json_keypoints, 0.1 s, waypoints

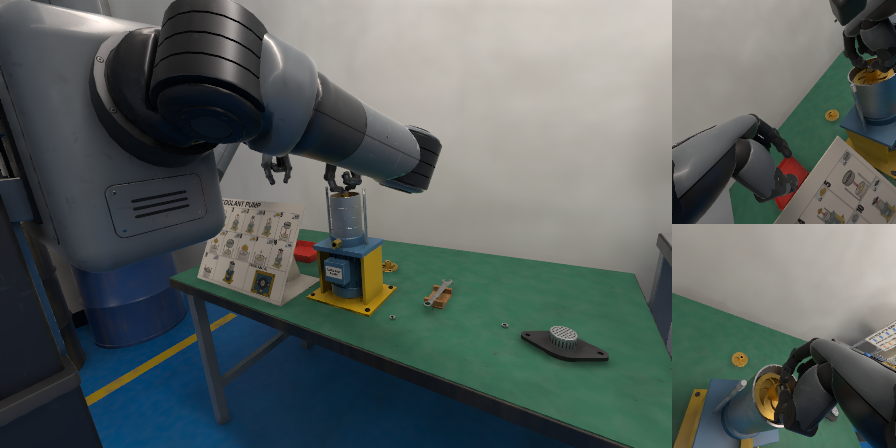R 572 11 305, 0 -1 -100, 89 -45 1, 0, tips 17 34 107, 25 58 109, 6 44 72, -13 41 64. L 553 254 340, 1 1 -100, -97 26 0, 12, tips 17 -27 124, 25 -66 125, 6 -44 75, -13 -40 66. Base. Camera -95 -498 456, 74 61 -27, 62 -78 -8
{"right": {"points": [571.7, 12.4, 425.5, 562.9, 15.8, 305.4, 580.9, 6.8, 305.5], "thumb": [16.9, 34.2, 106.9], "index": [24.9, 57.9, 108.6], "middle": [5.6, 43.7, 71.9], "ring": [-13.2, 40.5, 63.7]}, "left": {"points": [552.4, 252.9, 459.9, 537.6, 258.4, 339.9, 568.5, 250.1, 339.9], "thumb": [16.6, -26.6, 123.7], "index": [25.3, -66.5, 125.2], "middle": [5.6, -43.6, 74.5], "ring": [-13.1, -40.4, 66.3]}, "base": [0.0, 0.0, 0.000]}

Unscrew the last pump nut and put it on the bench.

{"right": {"points": [573.9, 11.6, 424.3, 563.6, 12.6, 304.3, 583.6, 7.6, 304.4], "thumb": [17.8, 36.4, 106.2], "index": [24.9, 56.1, 107.4], "middle": [5.6, 43.7, 69.5], "ring": [-13.2, 40.6, 61.4]}, "left": {"points": [552.7, 253.6, 459.7, 538.0, 259.0, 339.7, 568.2, 250.7, 339.7], "thumb": [16.6, -27.0, 123.2], "index": [25.3, -66.1, 125.5], "middle": [5.6, -44.1, 73.9], "ring": [-13.3, -40.4, 65.5]}}
